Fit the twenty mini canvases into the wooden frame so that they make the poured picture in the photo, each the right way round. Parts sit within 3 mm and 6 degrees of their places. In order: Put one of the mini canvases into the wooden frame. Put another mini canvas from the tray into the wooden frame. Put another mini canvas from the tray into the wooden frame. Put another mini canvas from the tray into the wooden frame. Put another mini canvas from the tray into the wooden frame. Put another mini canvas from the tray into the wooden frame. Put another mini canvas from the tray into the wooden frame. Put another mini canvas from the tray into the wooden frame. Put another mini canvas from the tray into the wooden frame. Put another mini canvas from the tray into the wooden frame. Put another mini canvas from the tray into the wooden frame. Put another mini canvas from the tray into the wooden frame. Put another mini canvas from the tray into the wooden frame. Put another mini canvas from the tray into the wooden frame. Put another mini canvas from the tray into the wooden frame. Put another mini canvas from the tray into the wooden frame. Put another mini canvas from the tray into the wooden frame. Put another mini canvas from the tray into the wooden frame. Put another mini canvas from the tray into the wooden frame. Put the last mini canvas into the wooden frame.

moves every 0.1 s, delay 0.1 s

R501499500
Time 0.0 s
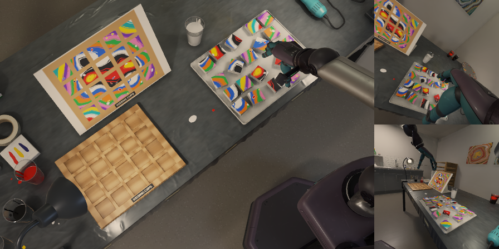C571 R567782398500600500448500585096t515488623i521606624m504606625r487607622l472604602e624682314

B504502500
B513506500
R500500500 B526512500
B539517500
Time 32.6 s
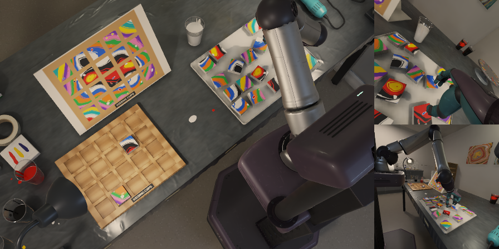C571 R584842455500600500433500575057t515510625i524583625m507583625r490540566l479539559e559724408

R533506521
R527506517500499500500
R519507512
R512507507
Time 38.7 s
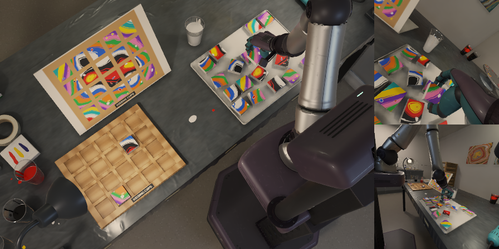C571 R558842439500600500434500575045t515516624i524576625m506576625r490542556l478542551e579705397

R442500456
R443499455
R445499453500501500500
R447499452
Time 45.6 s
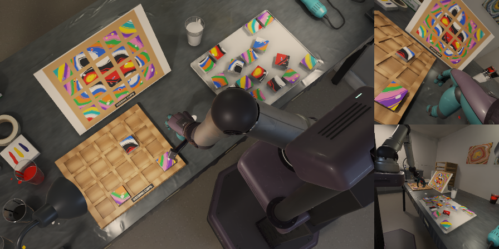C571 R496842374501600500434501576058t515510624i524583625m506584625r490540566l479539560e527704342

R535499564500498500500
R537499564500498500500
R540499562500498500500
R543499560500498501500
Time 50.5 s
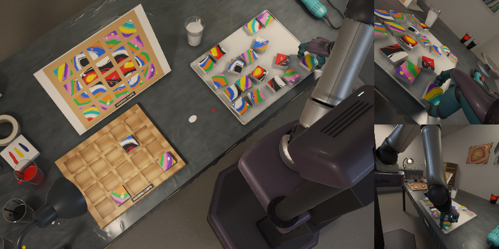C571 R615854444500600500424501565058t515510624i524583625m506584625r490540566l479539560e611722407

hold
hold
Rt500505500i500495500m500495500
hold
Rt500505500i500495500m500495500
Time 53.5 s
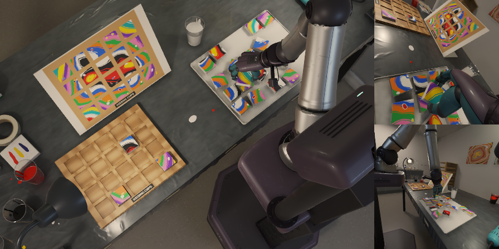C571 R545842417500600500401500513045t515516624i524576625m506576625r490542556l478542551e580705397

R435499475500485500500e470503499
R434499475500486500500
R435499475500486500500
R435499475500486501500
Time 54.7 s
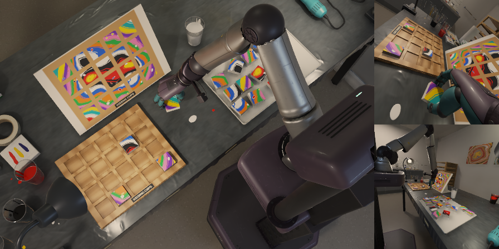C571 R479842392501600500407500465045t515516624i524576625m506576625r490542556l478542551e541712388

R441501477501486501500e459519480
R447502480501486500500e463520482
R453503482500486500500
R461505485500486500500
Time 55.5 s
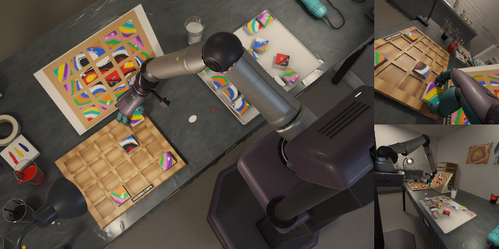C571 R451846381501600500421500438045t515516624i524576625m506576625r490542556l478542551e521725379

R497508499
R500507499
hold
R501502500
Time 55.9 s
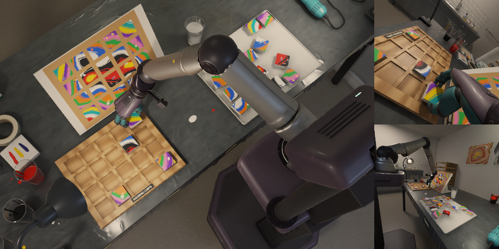C571 R450848381500600500423500437045t515516624i524576625m506576625r490542556l478542551e520728379

hold
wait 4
R502499500
R503499500
hold
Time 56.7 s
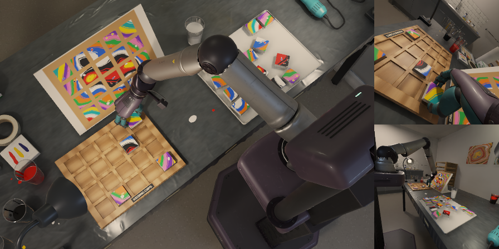C571 R450849381500600500423500437045t515516624i524576625m506576625r490542556l478542551e520728379

hold
hold
R502502500
R502506500
R502508500
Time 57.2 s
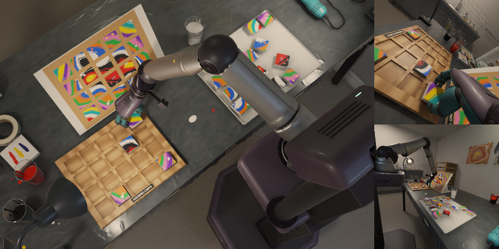C571 R451849381500600500423500437045t515516624i524576625m506576625r490542556l478542551e520728380

R502508500
R501506499
R501504499
R501502499
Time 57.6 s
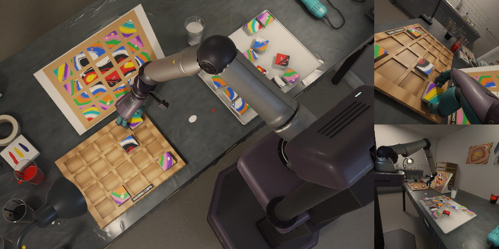C571 R451852381500600500423500437045t515516624i524576625m506576625r490542556l478542551e519730380

hold
hold
hold
R501500500t501508499i499496499m500496499
Rt500499500i500499500m500499500
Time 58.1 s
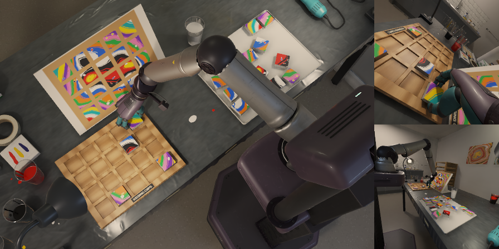C571 R451852381500600500423500437046t515515624i524576625m506576625r490542556l478542551e519730380

R501500500t500498500i500502500m500502500
Rt500496500i500504500m500505500
Rt500495500i500507500m500507500r500499502l500499501
Rt500496500m500505500r501497503l501498505
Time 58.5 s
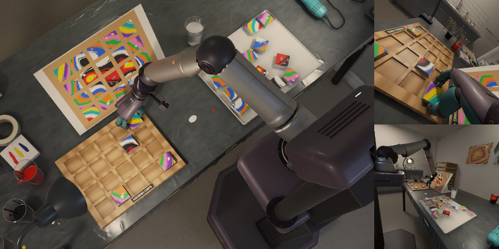C571 R451853381500600500423500437054t515512624i524580625m506581625r490542556l478542551e519731380

Rt500499500i500503500r500499506l500499503
Rl501498506
Rr500500504
Rr500500502
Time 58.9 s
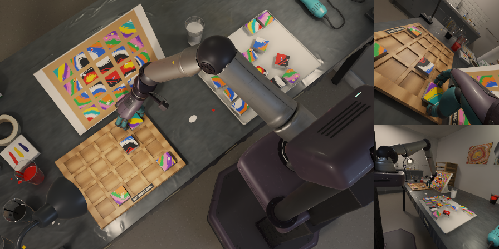C571 R451853381500600500423500437058t515511624i524583625m506583625r490540563l479539558e519731380

R501496500r500500502l500500502
R502491500r500500502
R502483500500503500500r500500502
R503475501500507500500
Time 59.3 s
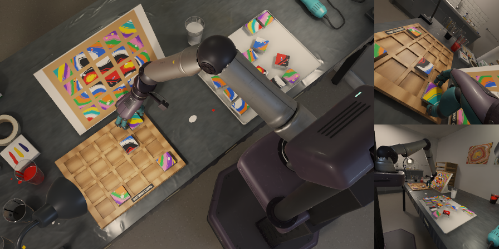C571 R451850381500600500422500437058t515511624i524583625m506583625r490540565l478539559e520729380

R509473507500513500500r500500501
R520478516500518500500e522474504
R532485526500521500500e529476513
R541491534500523500500e533479519
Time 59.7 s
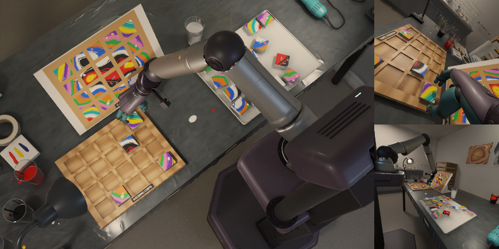C571 R457843387500600500411500455058t515511624i524583625m506583625r490540566l478539559e526720380

R546494537500524500500e535482521
R548497539500524500500e537485523
R549498539500524500500e538488523
R549499540500524500500e539491523
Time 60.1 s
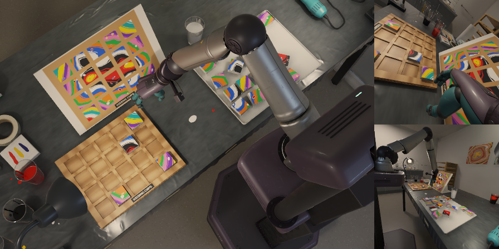C571 R473842400500600500402500481058t515511624i524583625m506583625r490540566l478539559e538715388

R549499540500524500500e540492522
R549499539500524499500e540494521
R549499539500524499500e537494517
R549500539500524500500e530494511
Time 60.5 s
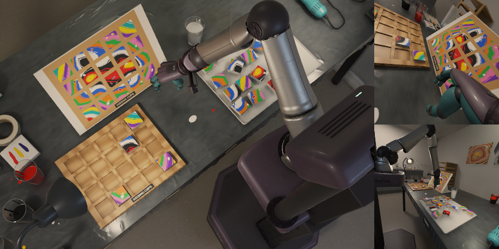C571 R488841414500600500400500509058t515511624i524583625m506583625r490540566l478539559e552712395

R548501539500524500500
R549502540501524500500
R546502539501524500500
R543502536501524500500
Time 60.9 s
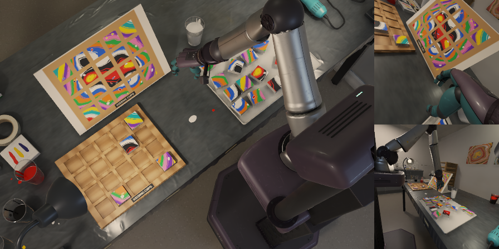C571 R504842427500600500407500536058t515511624i524583625m506583625r490540566l478539559e557710396

R538503531500524500500
R534504527500524500500
R528506522500524500500
R522507518500524499500
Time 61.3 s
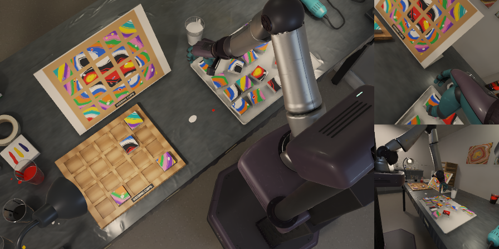C571 R513844436500600499419500558058t515511624i524583625m506583625r490540566l478539559e555710395

R516507513500521499500
R510506508501517499500
R506505504501512500500
hold
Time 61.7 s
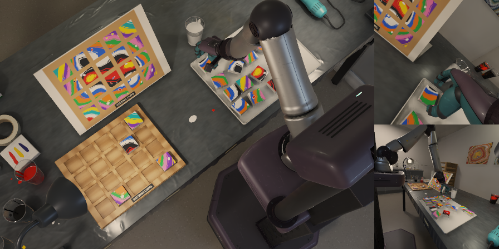C571 R517846440500600500434500575058t515511624i524583625m506583625r490540566l478539559e548712392

hold
hold
hold
R501506499
R501512499
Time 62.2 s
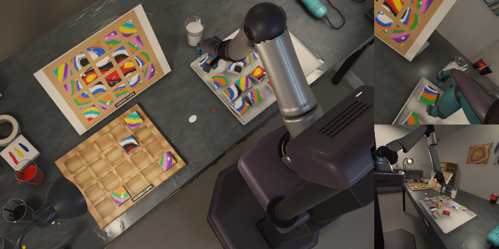C571 R517847440500600500435500576058t515511624i524583625m506583625r490540566l478539559e546712392

R500516499
R500515500
R500513499
R501510500
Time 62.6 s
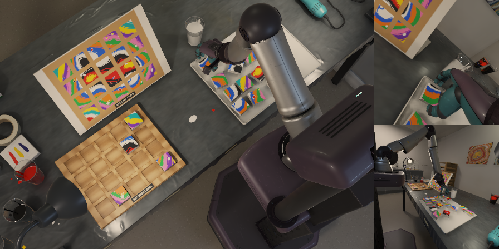C571 R517852440500600500434500576058t515511624i524583625m506583625r490540566l478539559e543717394

R501507499
R501504500
hold
hold
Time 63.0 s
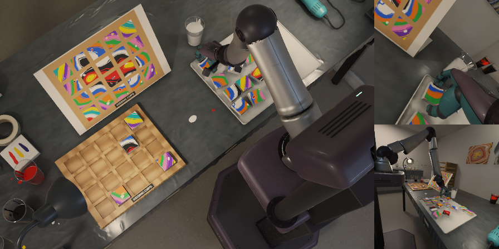C571 R517854439500600500434500576058t515511624i524583625m506583625r490540566l478539559e542719395

hold
Rt500505500i500495500m500495500
hold
Rt500505500i500495500m500495500
Rt500504500i500495500m500495500
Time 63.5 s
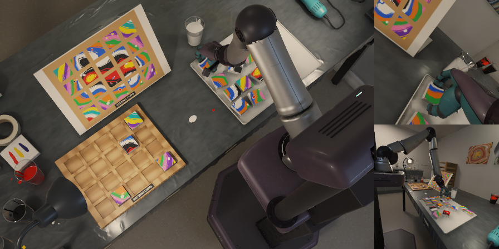C571 R517854440500600500434500576050t515514624i524579625m506579625r490540566l478539559e542719395

Rt500499500i500495500m500495500
Rt500501500i500499500m500499500
Rt500508499i499498500m500498499r500500499l501500499
Rt501515498i499497500m500497499r500500497l501500497
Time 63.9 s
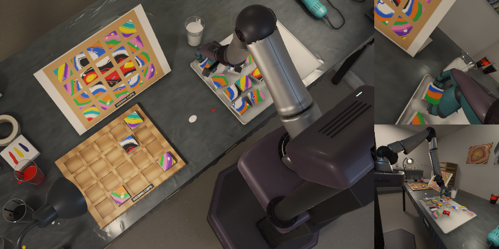C571 R517854440500600500434500576048t515513624i524576625m506577625r490540566l478539559e542719395

Rt501516498i499495500m500495499
R501494499t501515498i499492499m500492498r500500497
R501487499i499491499r500500497l501500498
R500478499500496500500l501501498
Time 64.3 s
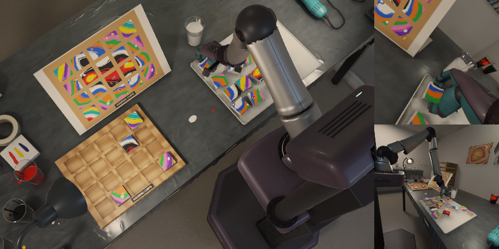C571 R517853439500600500434500576045t515517624i523577626m506577625r490540563l479539556e543717394

R499472496500491500500r500500497l500501498
R492473485500485500500t501515498r500500497l500500498
R485477472500480500500e519480492
R477485458500477500500r500501498l500501498
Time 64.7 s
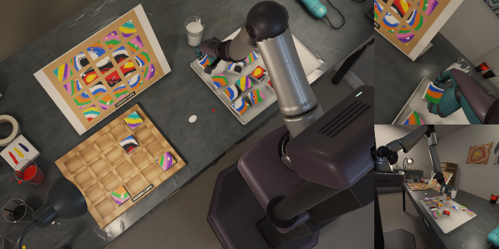C571 R516845437500600500427500568045t515516624i523577626m506577625r490540559l479540554e550710392

R472490450500476500500
R470494445500476500500
R470496444499476500500i500492499r500501499l500501499
R469498444499475500500
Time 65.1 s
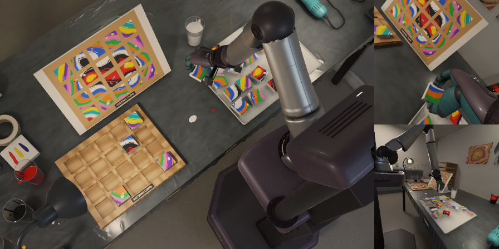C571 R507842421501600500411500546045t515516624i523576626m506577625r490541558l479541552e549707388

R469499444499476500500
R469499444500476500500r499501499
R469499444500476501500
R470499444500476501500
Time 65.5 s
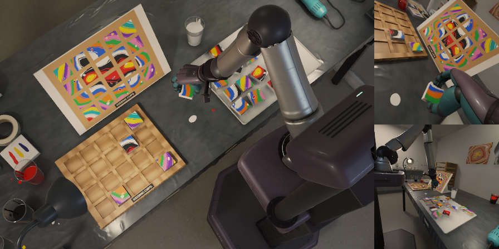C571 R496842402501600500402501519045t515516624i524576626m506577625r490542557l478542551e546706384

R470500444499476501500
R470501444499476500500e486505494
R469501444499476500500
R471501446500476500500
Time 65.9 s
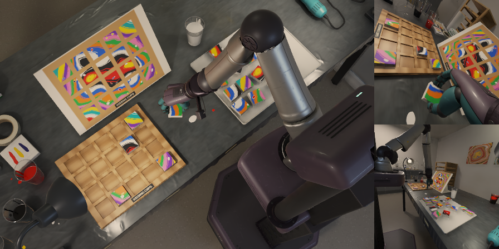C571 R485842381501600500401501487045t515516624i524576626m506577625r490542556l478542551e541708382

R472501449500476501500
R475503454500476501500
R478503459500476501500
R481505466500476500500
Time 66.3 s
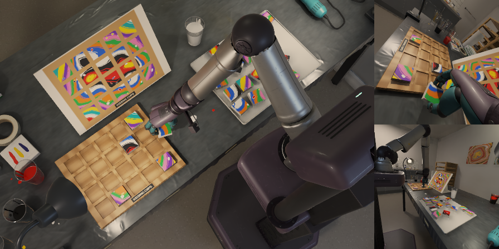C571 R477843366500600500407500464045t515516624i524576626m506577625r490542556l478542551e537712384

R485505472500476500500
R490507479500480500500
R494508486500485500500
R498509492499491500500
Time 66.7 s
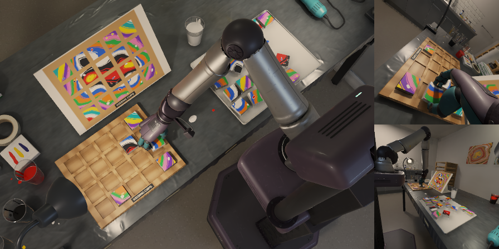C571 R472845357500600501420501440045t515516624i524576626m506577625r490542556l478542551e531715380

R500508497
R501507499
R501505500
hold
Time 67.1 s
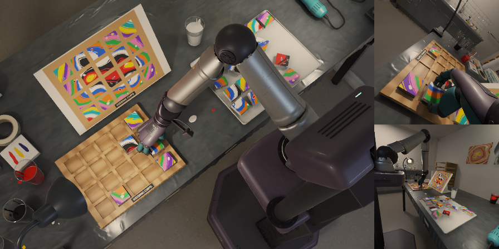C571 R471848356500600500423500437045t515516624i524576626m506577625r490542556l478542551e529717380

hold
hold
R502503499
R502506499501501500500
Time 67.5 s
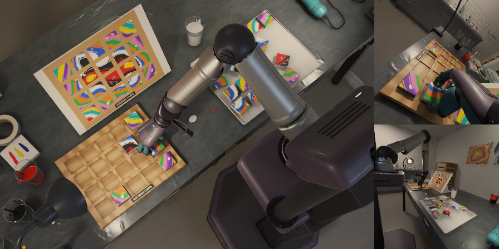C571 R471849356500600500423500437045t515516624i524576626m506577625r490542556l478542551e529718381

R502509500
R501509500500501500500
R501507500
R501504500
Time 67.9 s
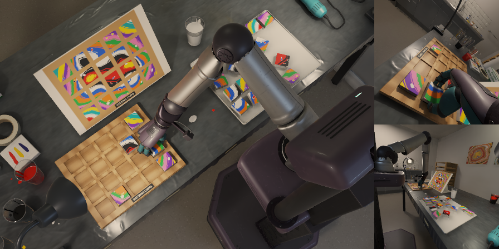C571 R471852356501600500422500438045t515516624i524576626m506577625r490542556l478542551e528721383

hold
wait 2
R501500499t501512498i499494499m499495499r500501499
R502501499t500504500i500498500m500498500r500501500
Rt500499500i500501500m500501500r500499500
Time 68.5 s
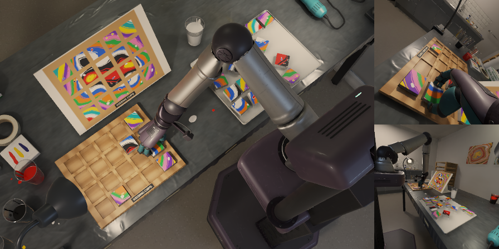C571 R471852356500600500422500438045t515516624i524577626m506577625r490542556l478542551e528721384

Rt500497500i500503500m500503500r500499500
Rt500495500i500505500m500505500
Rt500495500i500507500m500507500r500500503l501498502
Rt500497500i500507500r500499504l500499503
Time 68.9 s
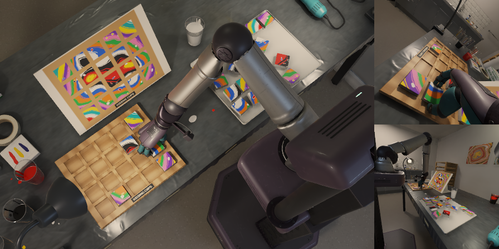C571 R472853356500600500422500438055t515511625i524580626m506581625r490541557l478541552e528721384

Ri500506500m500504500r500499508l501498506
Rm500503500
Ri500499500l500500503
R501496500m500501501r500500503l500500503
